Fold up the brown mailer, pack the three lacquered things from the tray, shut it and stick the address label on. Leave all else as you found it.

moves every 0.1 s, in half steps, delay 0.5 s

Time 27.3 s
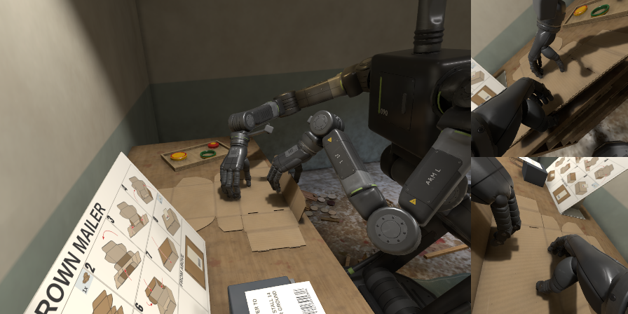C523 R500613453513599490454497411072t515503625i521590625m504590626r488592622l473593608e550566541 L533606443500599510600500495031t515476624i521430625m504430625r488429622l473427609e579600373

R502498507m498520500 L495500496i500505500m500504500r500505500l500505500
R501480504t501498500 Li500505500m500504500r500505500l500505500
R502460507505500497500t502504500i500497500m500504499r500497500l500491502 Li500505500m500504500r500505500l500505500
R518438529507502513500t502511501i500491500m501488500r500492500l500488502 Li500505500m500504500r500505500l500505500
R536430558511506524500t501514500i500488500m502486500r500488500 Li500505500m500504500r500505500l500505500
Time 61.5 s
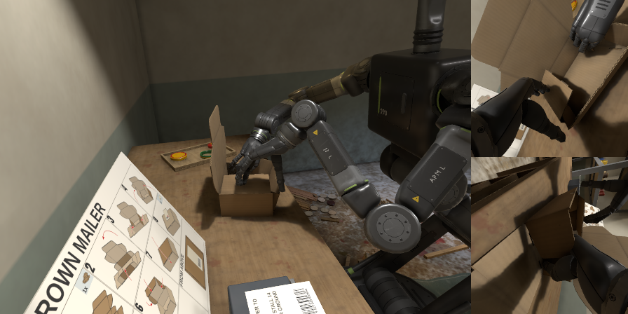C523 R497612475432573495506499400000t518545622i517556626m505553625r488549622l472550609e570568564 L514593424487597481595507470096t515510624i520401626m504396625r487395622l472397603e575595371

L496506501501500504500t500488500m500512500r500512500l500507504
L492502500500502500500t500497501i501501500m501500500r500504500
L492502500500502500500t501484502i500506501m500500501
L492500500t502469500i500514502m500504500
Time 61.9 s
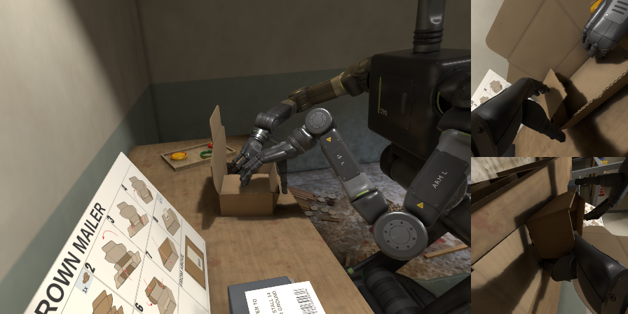C523 R497612475432573495506499400000t519545622i521557626m505553625r488549622l472550608e570568564 L516596425472595486595526485094t515509624i520401626m504397625r487397622l472397603e583601370

L491502501499502502500t502463497i500518501m500508500
L491502501t502472495i500517500m500509499r500501500
Ri498477489 L492502500t503471488i500526494m500520497r500506500l500504501
L490500499500500500500t502485493i501518496m500517498r500512500l500509502
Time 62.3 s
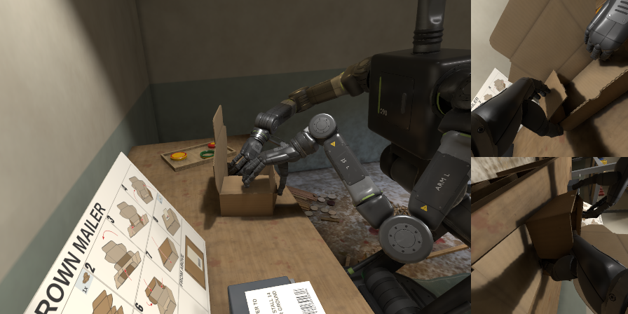C523 R497612475431573495506499400000t520545622i521557626m505553625r488549622l472550608e570568564 L515596425469594487595529486073t515494626i520406626m504404626r487405622l473406607e584601370

L492500500t501495497i501512497m500514499r500516500l500513501
L494500500501500503500t500508503i501501501m500505501r500517500l499514499
R500512500501500498500 Lt500511504i500497501m500500501r500515500l499514498
R500512500500500506500 Lt499527505i500482503m500487502r500498501l499501500
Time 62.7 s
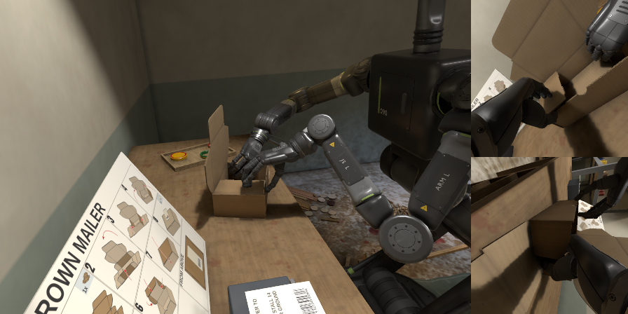C523 R497612475432573495506499400000t520545622i521557626m505553625r488549622l472550608e570568564 L514596426468594487594530485026t515464622i520426626m504418625r487407622l473408608e583601370

R500512500502500513500 Lt500529504i500477502m500481501r500481500l500480499
R500512500502500515500 Lt500515502i500488501m500490501r500489500l500484500
R500514500503500518500 Lt500501499i500502499m500504499r500502499l501500499
R500514500502500520500 Lt500502499i500501499m500503499r500502499l500502500
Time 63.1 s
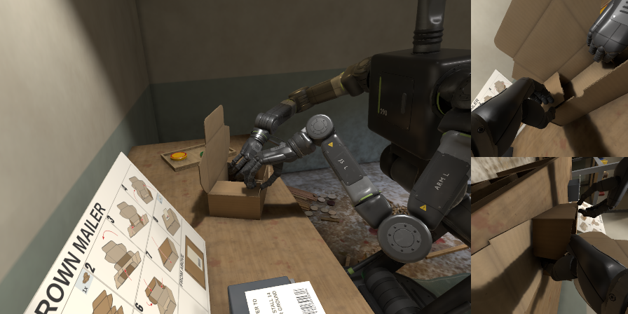C523 R497612475431572495506499400000t520545622i520557626m505553625r488549622l472550608e570568564 L513596426467593488594531486017t515464621i521434624m504429625r487429622l472429609e583601370

Lt500509500i501494500m500494500r500494500l500495499
R500500500499500496500 Lt500511500i501489500m500490500r500490500l500491499
Lt500508500i501490500
Li500494499
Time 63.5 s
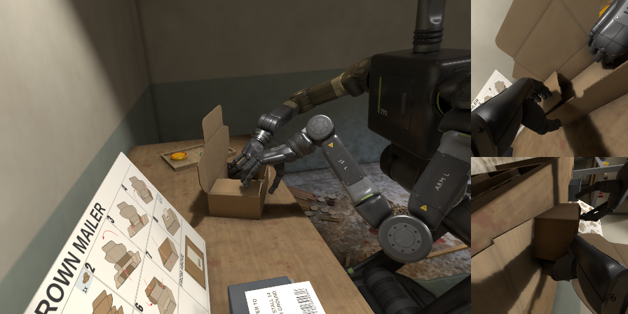C523 R496612475426567495506500400000t521546622i520557626m506553625r488549622l472550609e572570564 L513596426467594488594531485053t515486625i521418626m504418626r487417622l472414610e583601370

hold
hold
L500498500
R501502498 Li500501500
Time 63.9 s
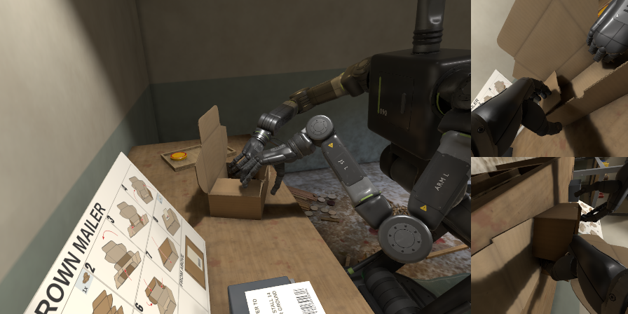C523 R496611475427569495506500400000t521546622i520557626m505553625r488549622l472550609e571568564 L512597426467594487594531485072t515496624i521408625m504410625r487410622l473409609e584601370

R501512498 L495494496497506491500t500494500i500508501m500505500r500505500l500503500
R503528499 L483488495490514472500l500503500
R503536499 L475482492485526462500i500507501m500504500r500504500l500502500
L469482492480534462500t500499500i500501500m500501500
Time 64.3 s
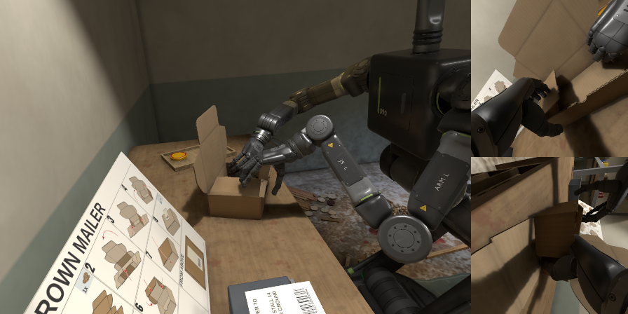C523 R496611475426568495506500400000t521546622i520557626m506553625r488549622l472550609e572569564 L513596426467594488594531485074t515497624i521406625m504410625r487410622l473410609e583601370

R502534501 L469488490481542475500t500493500i500503500m500502500
L472494489483548488500t500486499i500506500m500504500
L477498486486552498500t500501500i500502500m500501500
L477500486487554502500m500499500
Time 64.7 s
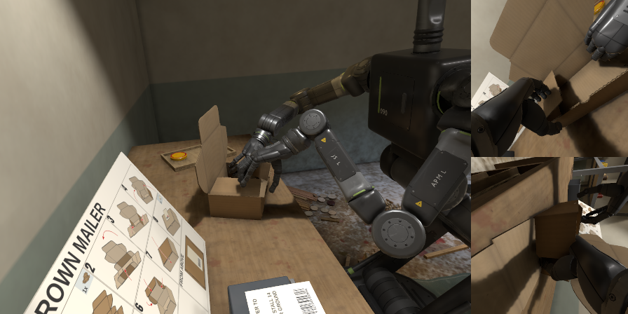C523 R496612475426567494507499400000t520546622i520557626m505553625r488549622l472550609e572569564 L510594425480597484596515475062t515491624i521413625m504415625r487414622l474416611e576596371

L476500488486554504500i501498500
L474500490486554504500i501498500
L473500492488554505500i501498500
L473502492493554508500
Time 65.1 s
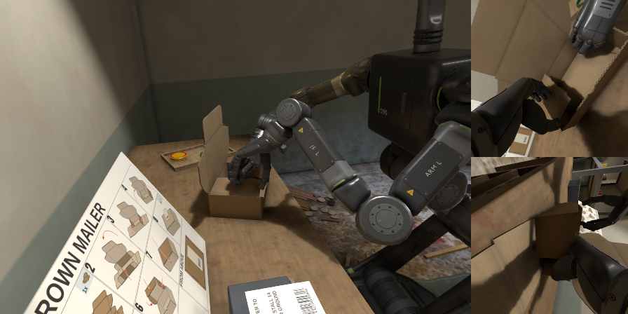C523 R497612475428569494507499400000t520546622i520557626m505553625r488549622l472550609e571568564 L505592423485596477583500444050t515483624i521418625m504417625r487415622l474417611e570588368

L475506492496554511500i500498500
L473508492500554515500
L473508494502554515500i500498500
L472508495503554516500i500498500
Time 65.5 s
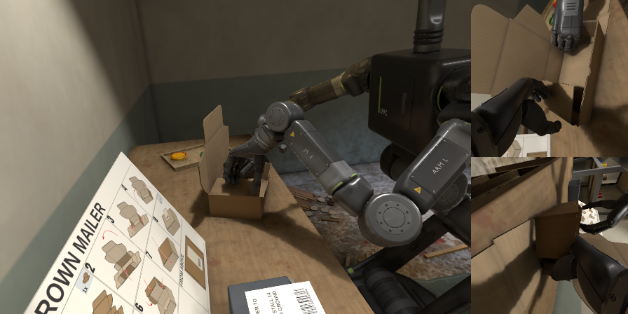C523 R497612475428569494507499400000t520546622i520557626m505553625r488549622l472550609e571568564 L500592421473593476556495417059t515490624i521417625m504416625r487415622l474417611e569584362

L471508497503556516500
L471508497503554516500
L475508499502542513500
L485506500500522508500
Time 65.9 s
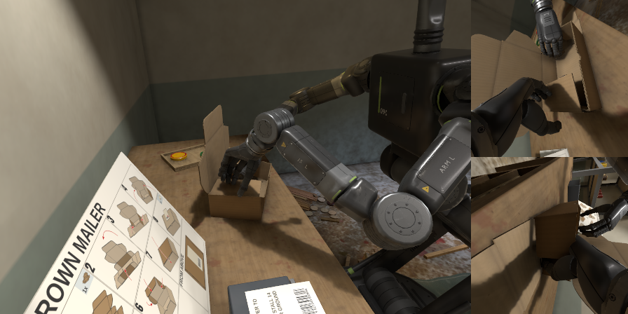C523 R497612475428569494507499400000t520546622i520557626m505553625r488549622l472550609e571568564 L494593421455589491516498401060t515491624i521416625m504416625r487415622l474417611e570582357

hold
hold
L501516504498500499500t500497500i500503500m500503500r500503500l499495499
L501530509496500499500t500495500i500505500m500505500r500505500l499501499
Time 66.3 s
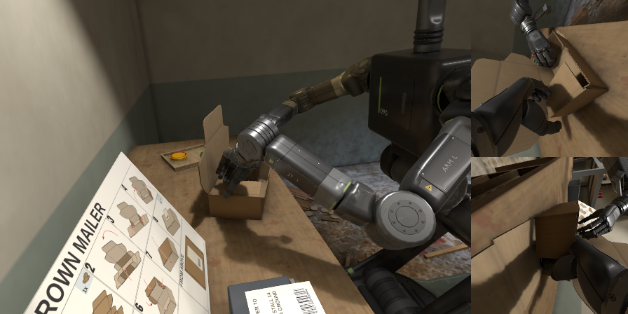C523 R497612475428569494507499400000t520546622i520557626m505553625r488549622l472550609e571568564 L490594421447584508486501401060t515491624i521414625m504416625r487415622l474417611e569580356

L501540511494498500500t500495500i500505500m500505500r500505500l499504499
L501542509494498500500t500493500i501507500m500507500r500507500l499508499
L502536507493498502500t500489500i501511500m500510500r500511500l500508499
L499530502491500501500t500489500i501508500m500510500r500511500l500510500
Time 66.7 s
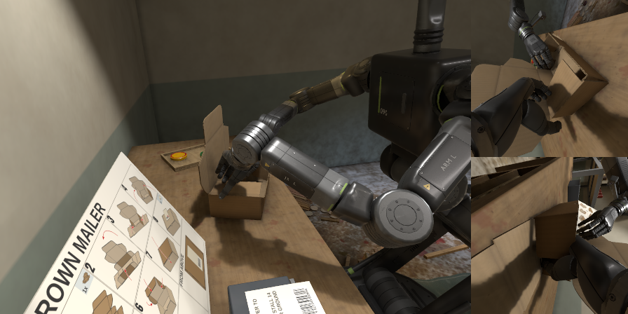C523 R496612475428569494507499400000t520546622i520557626m505553625r488549622l472550609e571568564 L489595422446584509482500402057t515489624i521416625m504417625r487416622l473414610e569580357

L500528500489500501500t500499500i500499500m500499500r500503500l500502500
L499528497489500501500t500499499i500498500
L497522495491500501500t501493499i500506500m500502500r500499500l500499500
L496512492t501493499r500505500l500505500
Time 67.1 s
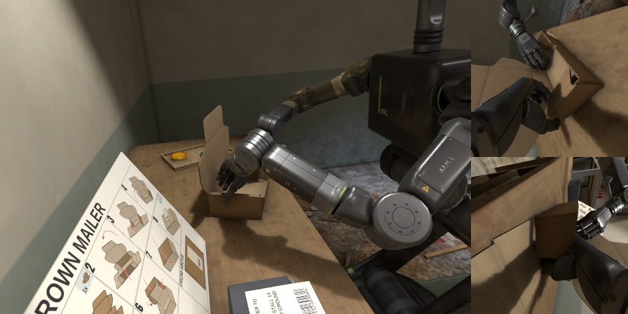C523 R497612475428569494507499400000t520546622i520557626m505553625r488549622l472550609e571568564 L490601424446584506483496401041t515481624i521424625m504426625r487425622l473423609e570582358

L495508490496500501500
L495508490496498501500t501494499i500506499m500502499
L493510489496498501500t501493499i500507499
L493510489496500501500
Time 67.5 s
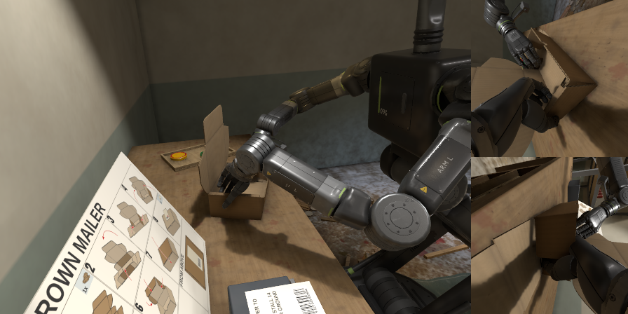C523 R497612475428569494507499400000t520546622i520557626m505553625r488549622l472550609e571568564 L490606424445583501483490402037t515478624i521425625m504427625r487428622l472426609e570583359

Li500508499m500502500
Lt500494498i500509498
Lt500493498m500503499
Lt501492498i500510498
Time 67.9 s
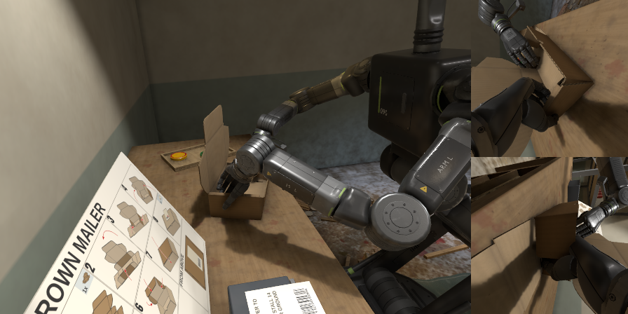C523 R497612475428569494507499400000t520546622i520557626m505553625r488549622l472550609e571568564 L489607423444583499483488402030t515474624i521427625m504431625r487433622l472431609e570583359

L493506487509498497500t501491498
L494504486521498494500t501490498i500510498m500503499
L492504485528498492500t501488497i499512497m500505499r500502500l500502500
L492502485530498493500t502488497i499514497m500506499
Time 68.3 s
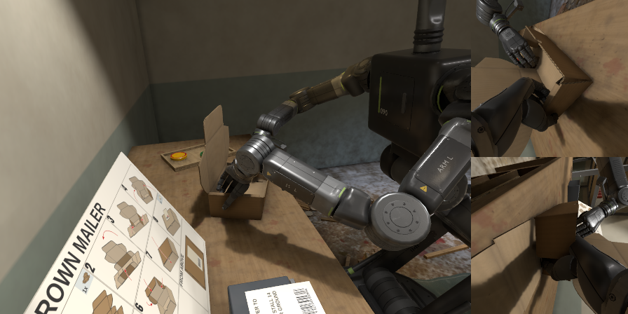C523 R497612475428569494507499400000t520546622i520557626m505553625r488549622l472550609e571568564 L489607423444583499483487402028t515473623i521428625m504432625r487433622l472431609e570583359

L494502486529498494500t502488497i499515497m500507498r500502500l500502500
L494502486529498494500t502488497i500515497m500508498l500502500
L494502486530498493500t502487496i500515496m500509497r500502500
L494502486526500496500t503486496i499516496m501509497r501505498l500502500
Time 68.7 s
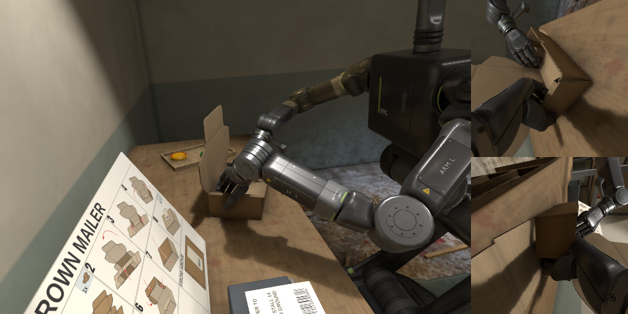C523 R497612475428569494507499400000t520546622i520557626m505553625r488549622l472550609e571568564 L489607422447584509483500401025t515470623i521428625m504431625r487434622l472432609e571584358

L494504486510498507500t503485496m501510497r501506498
L495506488492496520500t503484496i499516496
L495508488480494529500t503484495i500516495m500511496
L494508486476494530500t503486495i500514496
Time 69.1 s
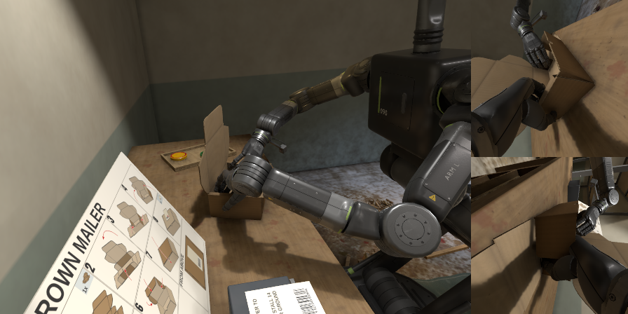C523 R497612475428569494507499400000t520546622i520557626m505553625r488549622l472550609e571568564 L489606421451582528484523404021t514468622i521431625m504433625r487434622l472434609e575588358

L492510485476494530500t501491497i499512497m500506498
R500532500 L492512485476494528500t500494498i499510497m500505498r500502499
L490518484485496521500t499497499i499509498m500506498
L490524484492496512500t499498500r499500500
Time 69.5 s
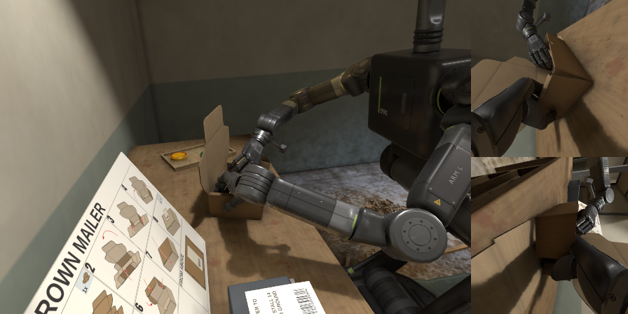C523 R497612475428569494507499400000t520546622i520557626m505553625r488549622l472550609e571568564 L489606421439575524482516403018t516466623i521432625m504433625r488436622l472436609e578590357

L492530487498498508500r500499500
L492534485498498506500t500497499
L492538485498498506500t501493498i501509499m500503499
L492540485497496503500t501494498i501508499
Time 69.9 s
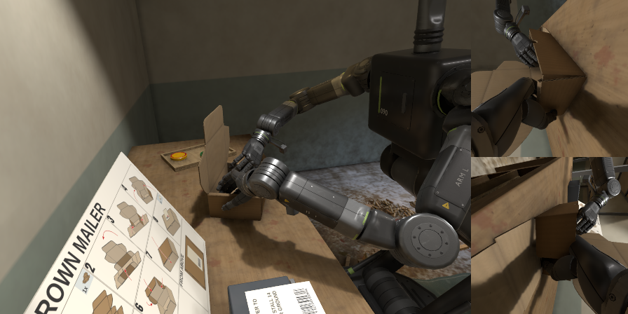C523 R497612474428569494507499400000t520546622i520557626m505554625r488550622l472550609e571569564 L488606420427567514482502402019t516466623i520430625m504434625r488438621l472436609e581592354

L492536485496496501500i501510498m501504499
Lt502493498
Lt502492498i501511498m501505499
Lt502490497i501512498m501506499
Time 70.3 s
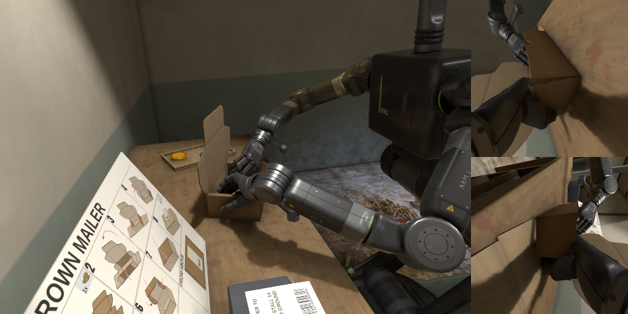C523 R497612474427569494507499400000t520546622i520557626m505554625r488550622l472550609e571569563 L488608420423562515482502402021t515467623i519429625m503433625r488437621l472436609e584594354

Lt502489496i501513497
R497530503502502501500
R497528503500504487500 Lt502490497i501513498
R495526503498504474500 Lt501495498i501506499m500503499
R495524503498502468500 L490534484496500499500t500500501i500500501m500501500
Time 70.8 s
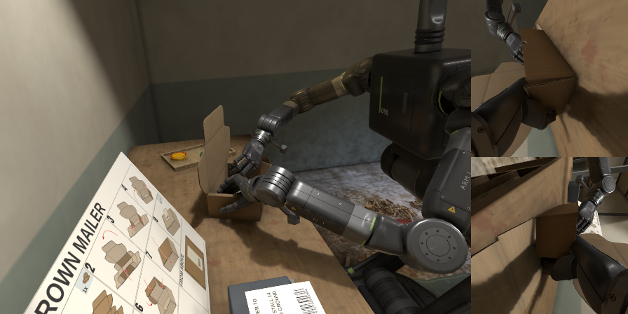C523 R497612474427569494507499400000t520546622i520557626m505554625r488550622l472550609e571569563 L488609420422561515483502401021t514466623i520429625m504432625r488437621l472436609e584594355

R497522503498502472500 L488536484496502499500t500501500i500499500m500499500r500499500l500499500
R499522502499502483500 L486536483
R499524502 L487534481
hold
L488534484499502504500i500504500m500503500
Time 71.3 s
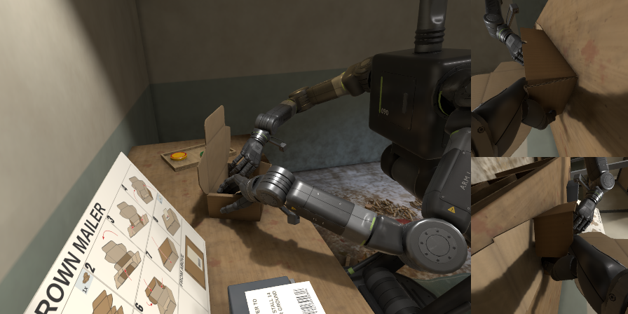C523 R497613474438578493506496400000t519546622i520557626m505554625r488550622l472550609e568566562 L488609420423562515483502402023t514467623i520427626m504431625r488436621l472436609e584594355

L488534484t501502501i502504499m501502499r500499500l500496500
L488528486497502497500t502492498i501509498m501505498r500500501
L488518490493502487500t503479493i501515497m501508498r500502500
L492508493490502478500t504470486i500521495m500511497r500504499
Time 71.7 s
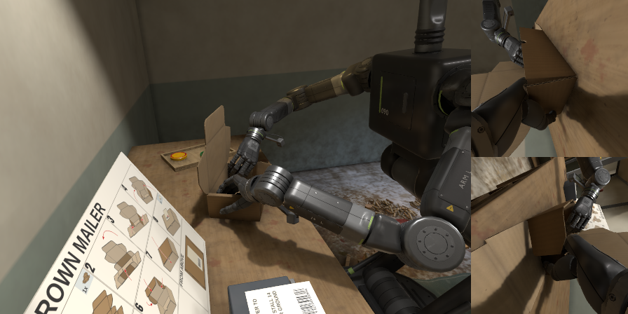C523 R497613474442581492505495400000t519546622i520557626m505554625r488550622l473550608e567566562 L488609420424563514483501401026t514467623i519424626m504429626r488434621l472435609e583593355

L496496499489502474500r500501499
L497488503488500473500i500520495m501511497r500504499l500501500
L500480506486498471500t504473487m501511497
L500480506488498477500t502475488i501518495
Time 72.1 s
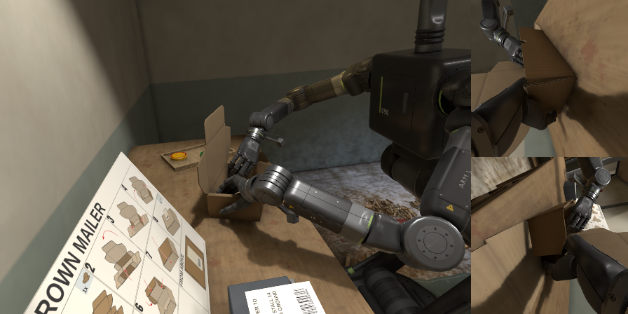C523 R497613474442581492505494400000t519546622i520557626m505553625r488550622l473550608e567566562 L487610420427567512483499402021t515464622i520426625m504430625r487434622l472431609e581592355

Lt501479491i501513497m500508498r501502500
L500498500499500496500t501475489i500514497
L500500500t500480492i500511498m500506499
hold
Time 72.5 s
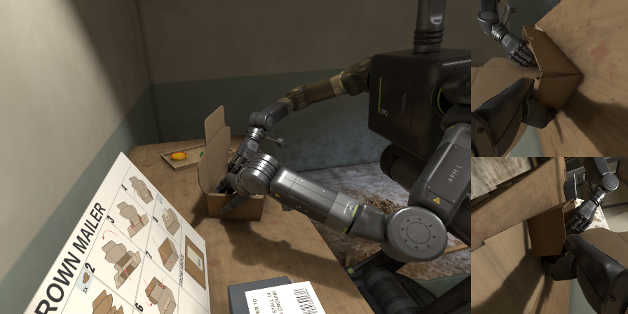C523 R497613474442581493505495400000t519546622i520557626m505553625r488549622l474549608e567565562 L487608420441580507482495402018t516463622i520429625m504431624r487435621l472432609e573586357

hold
L498500499505498497500t500479491m501506498r500501500
L499500497514498496500
L499502497521500494500
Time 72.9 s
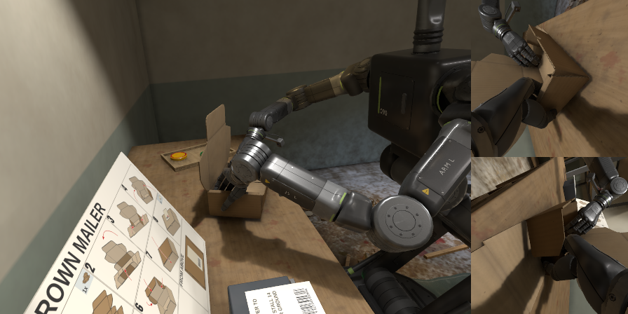C523 R497613474442581492505494400000t519545622i520557626m505553625r488549622l474549608e567565562 L488607420445583505481494402019t517464623i520429625m504432625r488435621l472432609e570584358

L497502495523500493500t500475489i500513497m500507498
L497502495525500493500t501472487i500514496m500508498r500504499
L497500495525500495500t503470484i500516495m500510496r500506498
L497500495525500493500t503470485
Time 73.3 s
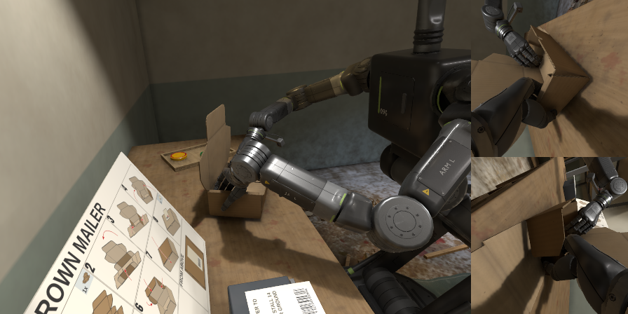C523 R497613474442581492505494400000t519546622i520557626m505553625r488549622l474549608e567565562 L488607420446584508482498402019t516465623i521429625m504432625r488435622l472432609e571584358

L497498495525500493500t504470485i499517495m500513496l500503500
L497498495516498501500t502484494i499508498m500507498r500505499l500502500
L495500494499496516500t501500500i500499500m501500500r500501500l500501500
L497500495485496527500m500501499
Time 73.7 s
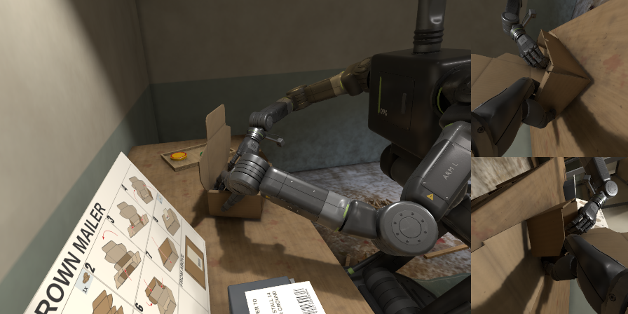C523 R497613474442581492505494400000t519546622i520557626m505553625r488549622l474549608e567565562 L488607420449583523482515403017t514463622i521431625m504431625r487432622l472432609e573587358

L498504493480496529500i500501500
L499506491478496531500t501504501i499500500r500504499l501502499
L498506493478494531500t502499500i499504499m500503499
L498510493481496526500t502493498i499508498m500505498r500504499
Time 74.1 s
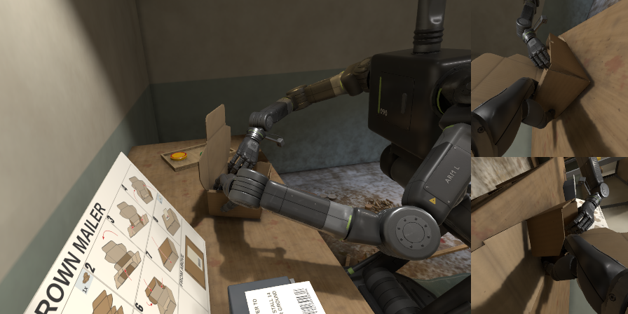C523 R497613474442581492505494400000t519546622i520557626m505553625r488548622l474549608e567565562 L487607420448580530481524405019t513464623i521430625m504430626r487430623l472431610e576589359

L497514495491498516500t502484495i500512498m500507498r501504499
L496520492497498510500t502485495i500512498m501507498r501504499
L496526492500498506500t501488496
L496530492499498504500t502492497i500508498
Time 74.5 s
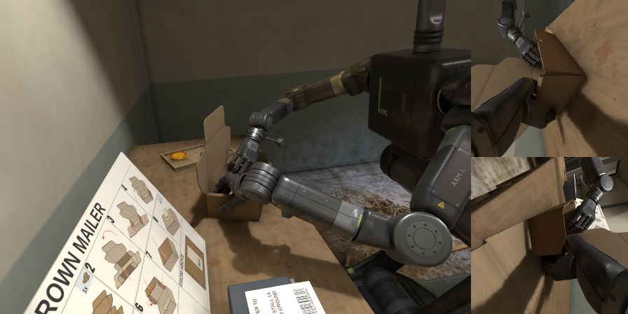C523 R497613474442581493505495400000t519546622i520557626m505553625r488549622l473550608e567565562 L487607418431570517481506402022t515466623i521427625m504429626r487433622l473433609e580591356

L496536492499500504500t502496499i500506499m500503499r500503499
L496538492t502499500i500504500
L496536492t501499500m500502500r500502500
L496536492496500501500t501500500i500503500r500501500
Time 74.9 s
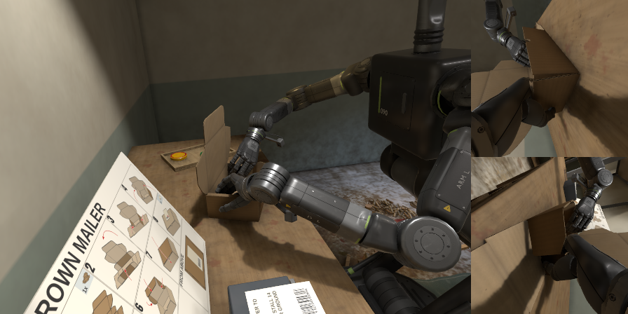C523 R497613474442581493505495400000t519546622i520557626m505553625r488549622l473550608e567565562 L487608418424563515481501402013t515459622i521430625m504432625r488435622l473434609e583593355

Lt501501500i500502499m500501500
Lt501503501i500501500m500501500
R501522503 Lt501503501
R499516502 Lm500501500
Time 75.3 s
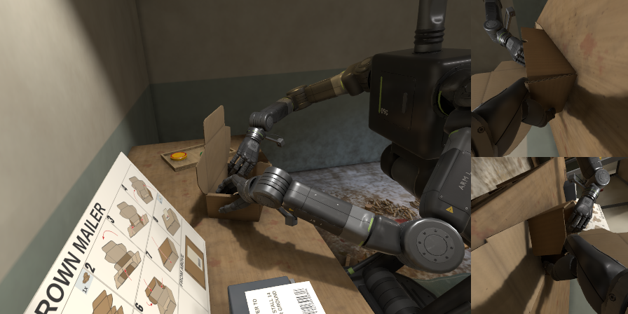C523 R497613474442581492505495400000t519546622i520557626m505553625r488549622l473550608e567565562 L487608419423562515482502402015t515462622i521430625m504432625r487435622l473434609e583594355

R497510501 Lt500508501i501506500m500503500r500499500l499498500
R497504501 Li501507500
R496502501 Li500508500m500504500r500499500
Li500507498
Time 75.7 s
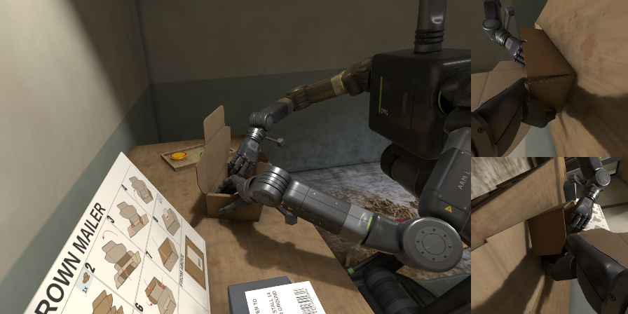C523 R497613474442581493505495400000t519546622i520557626m505553625r488549622l473550608e567565562 L487609419424563515482501402020t515465623i521429626m504431625r487435622l473434609e583594356

R497504501 L495530488i500507498m501503499
Li500507498m501503499
R497500497500500500500 L497502497500500500500i500508498
hold
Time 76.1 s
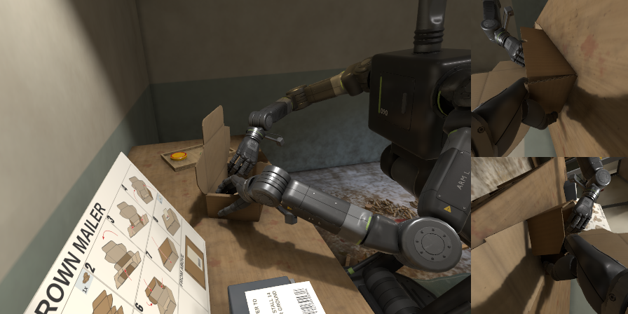C523 R497612474443582493505495400000t520546622i520557626m505554625r488549622l473550608e566565562 L487609419424564515482501402025t515472624i521431627m504433626r487434622l472432609e583594355

Rt500528484i499477490r501494497 Li500508498m500503499
hold
hold
hold
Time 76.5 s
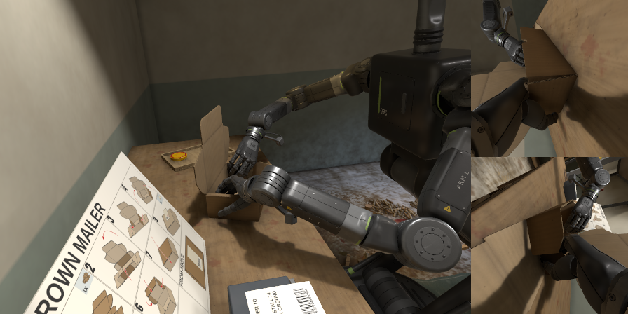C523 R496612473443582493506495400000t520546622i520557626m505554625r488550622l473550608e566565562 L487609419426565514482501402023t515472624i521433626m504435625r487434622l472432609e582593355

Li499505499m500499500
L501502496499500497500t500496500i499501500m500503501r500505500l500504500
R501504503 L501498496491500489500t500495500i500499500m500504500r500506500
R499504502 L501496498485500481500m499500500l500505500
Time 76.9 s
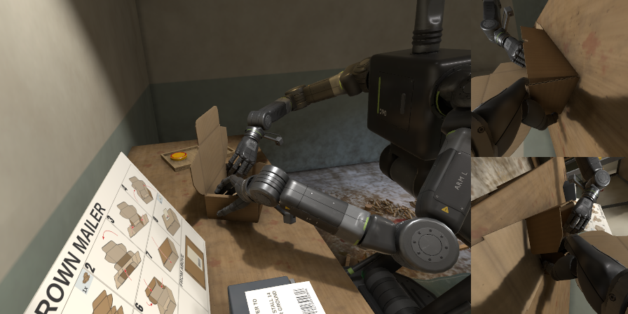C523 R496612473443582493506495400000t520546622i522557626m506554625r487550622l473550609e566565562 L486609419425564515482501402021t515472624i522435625m504436625r487434622l472432609e582594356

L500494500482500476500t500499499i500502499m500501499r500504500l500505500
L500492500483500474500t501488496i499509498m500505498
L500492500482500476500t503475490i499516496m501509497
L500490500486500479500t504467484i499520493m500511496r501505498
L501494503492500487500t503471485r501506498
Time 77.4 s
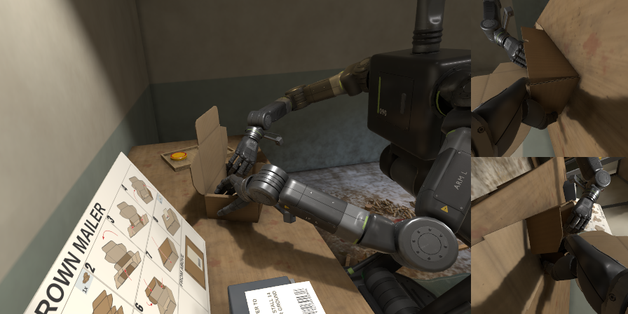C523 R496612473443582493506495400000t520546622i522557626m506554625r487550622l473550609e566565562 L486609419428568513481499402018t515468624i521434625m504437626r487438622l472435609e579591356

R501504503 Lt503472487m500509497r501507497l500502500
Lt503474488i500515495r501506498
Lt503473486i500515494
Lt504472486i500515494
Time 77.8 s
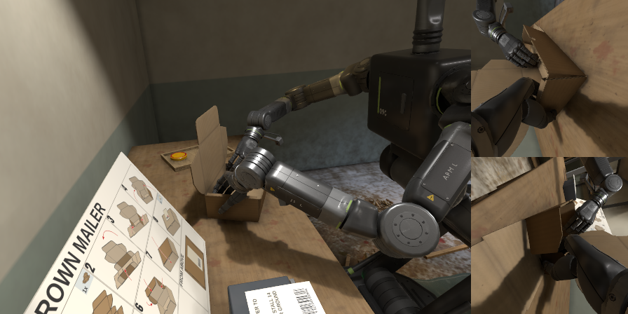C523 R496612473443582493506495400000t520546622i522557626m506553625r488549622l473550608e566565562 L486608419442581503480490402008t516462622i520439625m504440624r487441622l472439609e571584359

L502498501504498499500
L501498498514498496500
Rt499528484i498476488 L499500496523500495500
L500500494527500494500
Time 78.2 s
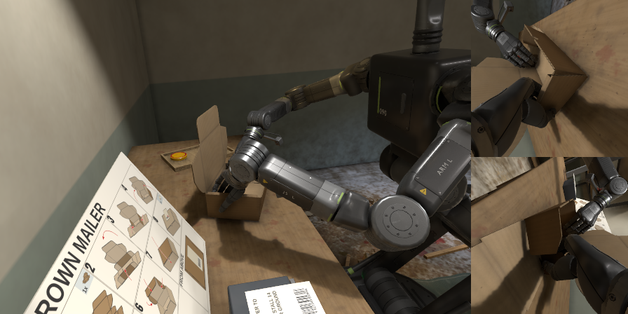C523 R496612473443582493505495400000t520546622i522557626m506553625r488549622l473550608e566565562 L486608419444583502480489403006t516462622i521440624m504441625r488443621l472441609e570584359

L500498494527500494500t503472486m501509496r500507497
Ri500477489 L499496491528498492500
L499496491528498492500r501509496l501503499
L499498489529498494500
L499496489523498499500t503481492i499508497m500506497r501507497l501504499
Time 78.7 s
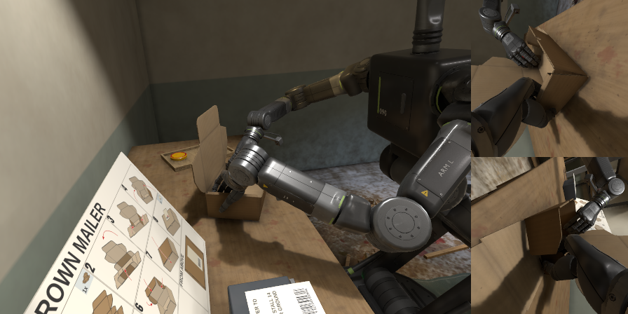C523 R496612473443582493505495400000t520546622i519557626m505553625r488549622l473550608e566565562 L486608419446583514479503402006t515462622i521441624m504440625r488441622l472441609e572586359

L499496491507496511500t501495498i500502499m500502499r500502499l500503500
L498496493491494522500t501501500i500499500m500500499r499501500l499502500
L500500494482494530500t501501500i500499500m500499499r499500500l500502499
L500502492480494531500t500502500i500499500m500499499r500500499l500500499
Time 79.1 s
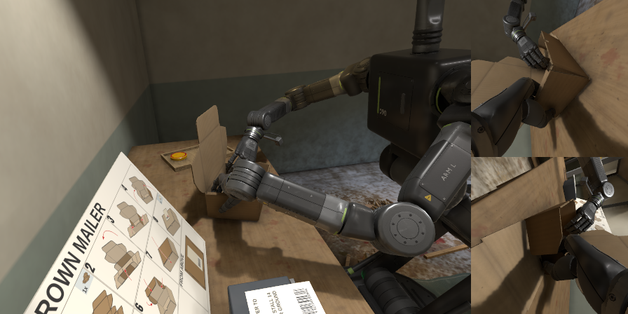C523 R495612473443582493506495400000t520546622i521557626m505554625r487549622l473550608e566565562 L486608419450583527479519404006t514462622i521442624m504440625r488439623l472436610e573588360

L501502490479494533500t500502500i500499500m500499500r500499499l500498500
L500504492482496530500t500503500i500499499m500499499r501498499l500497500
L500510494490496520500
Rt499527485m499489494r502493496l502499500 L502514494496498511500
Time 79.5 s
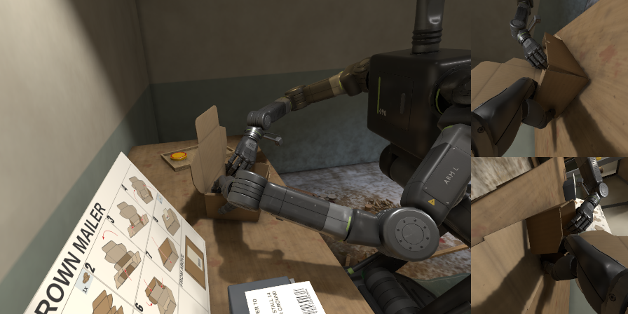C523 R495612473443582492506495400000t520546622i522557626m506554625r487550622l472550609e566565562 L486608418443577527479518404010t514463622i521439625m504437626r487436623l472435610e577590358

L502518494500500508500i500503499
L502524494500500508500i500504499
L502532494498500508500
Ri498476489m502489494r500494497l500499499 L500536494498500508500i500504499m500502500
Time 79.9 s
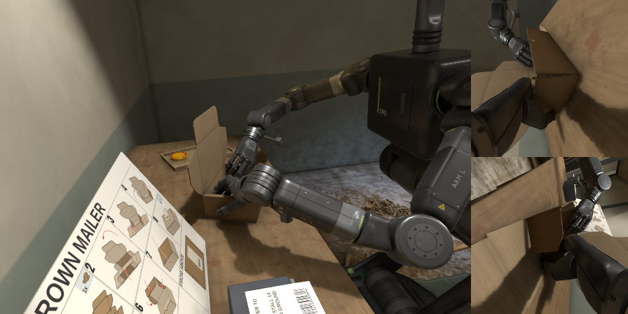C523 R496612473443582492506495400000t520546622i522557626m506554625r487550622l472550609e566565562 L485608417427566516480501402018t514466622i521433625m504433626r487433622l472432609e581593356

L500536492
hold
Rr502492496 L500534492500502508500i500504499
hold
